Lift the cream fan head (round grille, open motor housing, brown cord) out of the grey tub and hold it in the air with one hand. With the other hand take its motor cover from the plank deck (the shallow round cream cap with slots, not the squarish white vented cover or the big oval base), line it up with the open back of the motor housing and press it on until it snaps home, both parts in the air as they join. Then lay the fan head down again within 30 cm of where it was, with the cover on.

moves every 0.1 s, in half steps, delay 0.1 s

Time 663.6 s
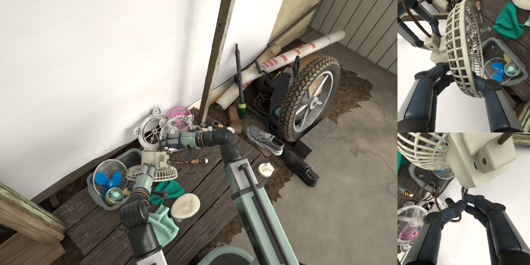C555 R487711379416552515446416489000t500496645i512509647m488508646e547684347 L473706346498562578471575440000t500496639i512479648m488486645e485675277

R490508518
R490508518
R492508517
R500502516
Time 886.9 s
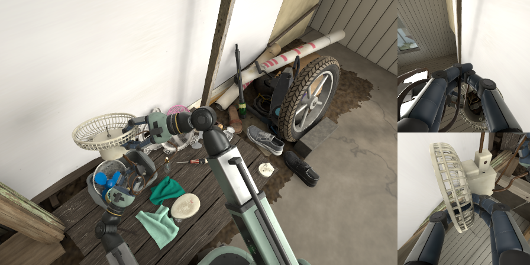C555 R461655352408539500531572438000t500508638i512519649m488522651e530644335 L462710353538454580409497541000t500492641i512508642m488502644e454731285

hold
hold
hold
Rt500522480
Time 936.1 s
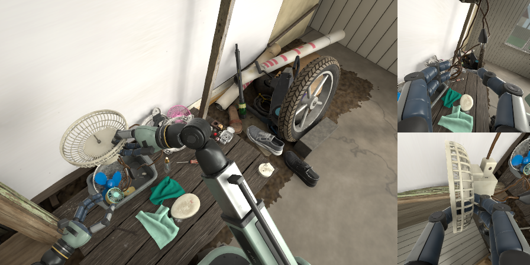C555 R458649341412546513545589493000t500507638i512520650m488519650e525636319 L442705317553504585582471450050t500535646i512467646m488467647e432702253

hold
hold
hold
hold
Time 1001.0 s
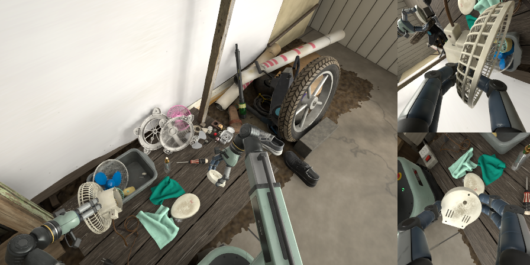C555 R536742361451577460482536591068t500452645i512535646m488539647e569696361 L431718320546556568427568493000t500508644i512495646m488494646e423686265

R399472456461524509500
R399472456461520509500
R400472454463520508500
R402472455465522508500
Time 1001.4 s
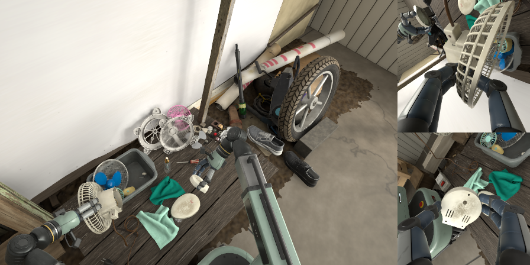C555 R517737353441564451492557582068t500452645i512535646m488539647e559698359 L431718320546556568427568493000t500508644i512495646m488494646e423686265

R402472453470526507500
R400472452472530508500 Lt500471481m500530479
R400470452473532508500
R400470452473532508500
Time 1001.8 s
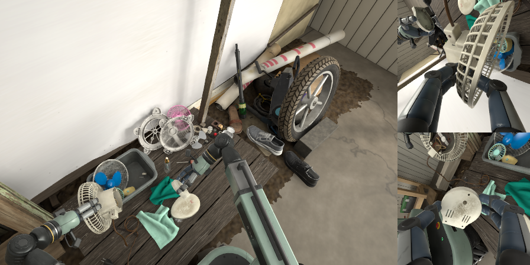C555 R499732344430552451503571571068t500452645i512535646m488539647e550700351 L431718320546556568427568493000t500508644i512495646m488494646e423686265

R400470452473532508500
R402472453475530509500 L500496500502500499500
R411474457478528507500 L500496500505500497500
R425478462480524506500 L498498500508498494500
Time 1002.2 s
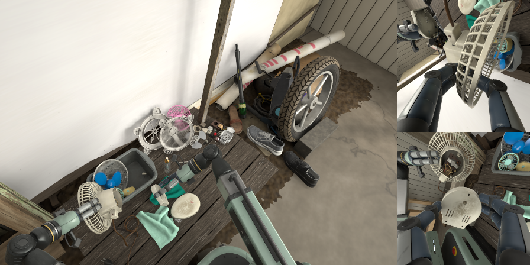C555 R481727336419541457511581557068t500452645i512535646m488539647e541701340 L431718320547555569428569494000t500508644i512495646m488494646e423687265

R443482472485520505500 L497498497509496490500
R459488480489514504500 L497498497511494488500
R478492489495508503500 L497498497511494488500
L498498500509496490500
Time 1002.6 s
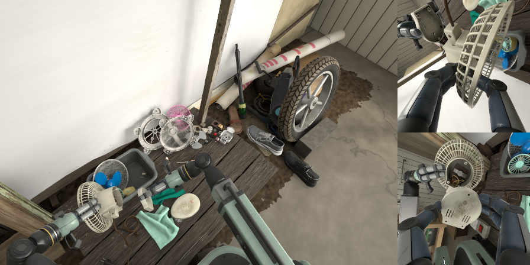C555 R472724332415536462515586549068t500452645i512535646m488539647e537702334 L431718320548548573432573496000t500508644i512495646m488494646e422691262

L498498500506498493500
L500496500
hold
hold
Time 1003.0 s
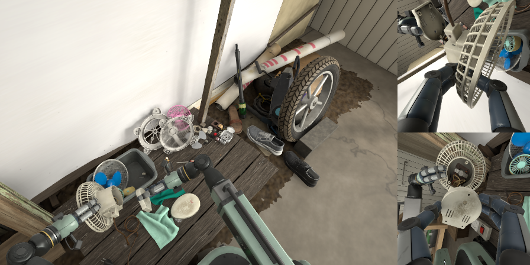C555 R472724332414536463514586549068t500452645i512535646m488539647e537702333 L430719320548546575434575497000t500508644i512495646m488494646e422692262

hold
hold
L502494500
hold
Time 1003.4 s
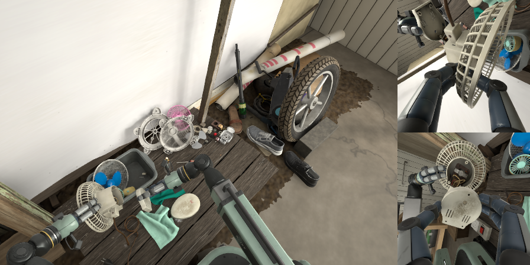C555 R472724332414536463514586549068t500452645i512535646m488539647e537702333 L430718320548546575434575497000t500508644i512495646m488494646e422692262

hold
hold
R484496509496502499500
R463494520492504498500
R437492531489506495500
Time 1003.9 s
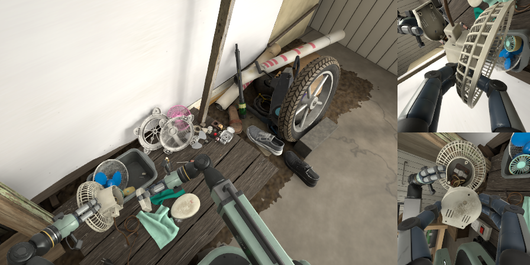C555 R470724333414536463515586548068t500452645i512535646m488539647e535702335 L431718321548546575434575497000t500508644i512495646m488494646e422692262

R424492536487508495500
R426496528489508495500
R436502512492506498500
R453506497
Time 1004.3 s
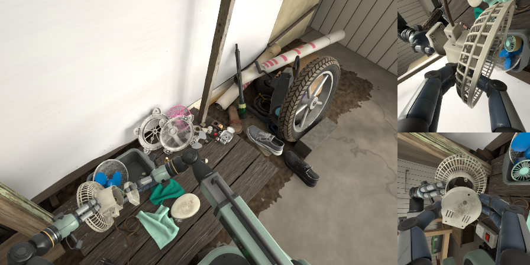C555 R458723338414536464519589541068t500452645i512535646m488539647e524701340 L431718321548546575434575497000t500508644i512495646m488494646e422692262

R465508490
R478506491
R485504493
hold
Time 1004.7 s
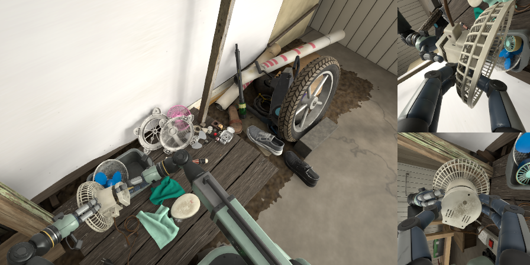C555 R451725337414535464520590540068t500452645i512535646m488539647e519703339 L431718321548546575434575497000t500508644i512495646m488494646e422692262

hold
hold
R498498500
R496498499
R494500499500498502500
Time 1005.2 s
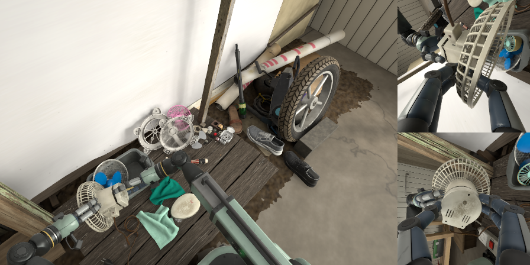C555 R451725337414535464520589540068t500452645i512535646m488539647e519703339 L431718321548546575434575497000t500508644i512495646m488494646e422692262

R493502496499498504500
R491504496497498505500
R489506495496498507500
R487506495494498507500
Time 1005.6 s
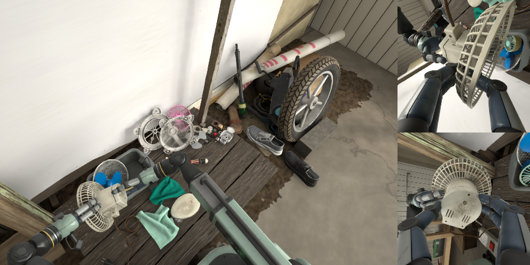C555 R449726336413533463517590539068t500452645i512535646m488539647e518705339 L430718321548546575434575497000t500508644i512495646m488494646e422692262

R485508494496496509500
R483506492496496509500
R481508492494496509500
R480506489494496509500
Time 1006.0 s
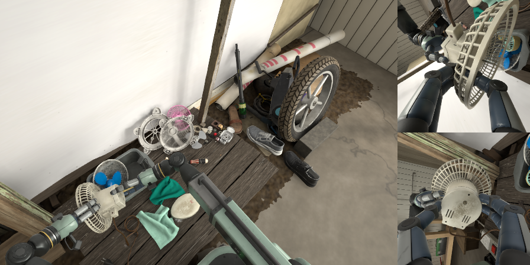C555 R447727336412527460511592537068t500452645i512535646m488539647e516710341 L430718320548546575434575496000t500509644i512496646m488494646e421692261

R478506489494496509500 Lt500470482i500525485m500530478
R476506486496496509500
R475506484496496509500
R475506482496496509500i500470491m500467491 Lt500467478i500526483m500525484
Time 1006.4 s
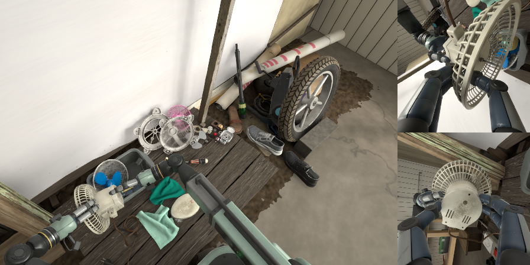C555 R445729336412520458505594534068t500453645i512535646m488539646e514714342 L429718319547547575433574495000t500509644i512495646m488494646e421691261

R475504482496496507500
R479502483497498505500
hold
hold
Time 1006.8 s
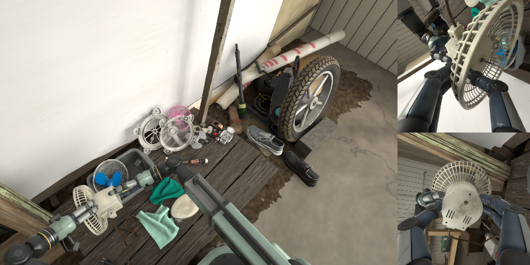C555 R444730335412515456501595531068t500454645i512536646m488540646e513717343 L428718319546548575433574495000t500509643i512495647m488493647e421691260

hold
R489496487503500497500
R493494488503500495500
R498492491506502493500
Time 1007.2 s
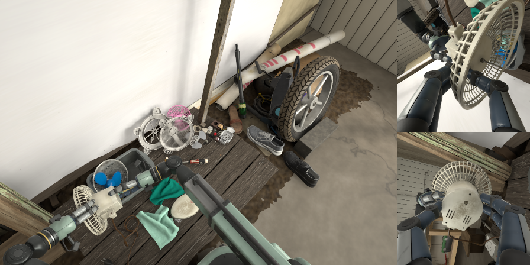C555 R444730335412516456501595531068t500454645i512536646m488540646e514716343 L428718319546548575432574495000t500509643i512495647m488493647e421691260

R503492495506502491500
R507490496507504489500
R509490498507504489500
R508490500506504491500
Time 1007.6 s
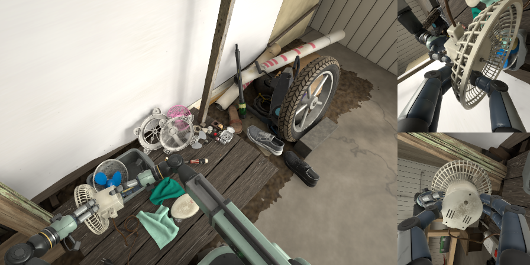C555 R446728335412521458507594534068t500454645i512536646m488540646e516712341 L429718320547547575433574496000t500509643i512495646m488494646e422692261

R510492500506502491500
R508492500504502493500
R508494502503502495500
hold
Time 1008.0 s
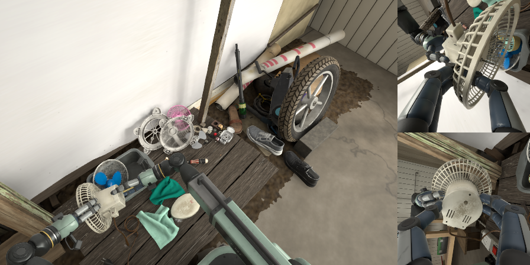C555 R448727336412526460511592536068t500454645i512536646m488540646e517709341 L430718320548546575434575497000t500508643i512495646m488494646e422692262

hold
hold
R502498500500500498500
R504496501
R504496501503500497500
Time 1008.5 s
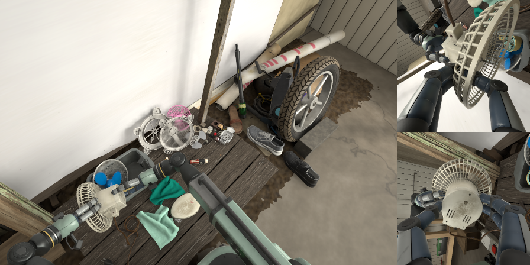C555 R448727336412527460512592537068t500453645i512536646m488540646e517708341 L431718321548546575434575497000t500508643i512495646m488494646e422692262

R503496503
hold
hold
hold
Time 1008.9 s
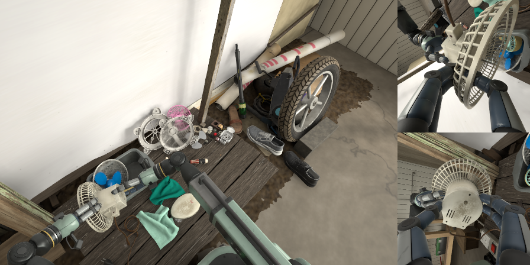C555 R448727336413529461513592538069t500453645i512537647m488541646e517708341 L431718321549545575434575497000t500508643i512495646m488494646e422692262

Rt500522498i500484498m500482498
Rt500500499i500499500m500499500
R502498500t500498500i500502500m500502500
Rt500497500i500504500m500504500
Rt500492501i500516500m500511500
Rt500484500i500523500m500518500
Rt500489501i500517500m500514500
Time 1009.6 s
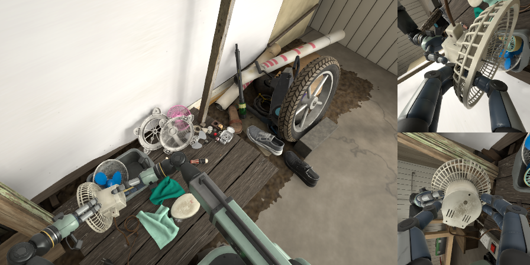C555 R449727336413529461514592538085t500446645i512546647m488548647e518707341 L431718321548546575434575497000t500507643i512495646m488493646e422692262

Rt500497500
hold
hold
Rt500501500
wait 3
R506496501
R513494505
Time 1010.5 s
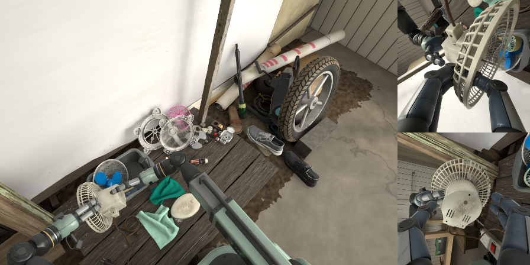C555 R449727336413529461514592538102t500440645i512559647m488559647e518707341 L431718321548546575434575497000t500507643i512495646m488493646e422692262

R528490513
R545484521
R565478531
R581474539
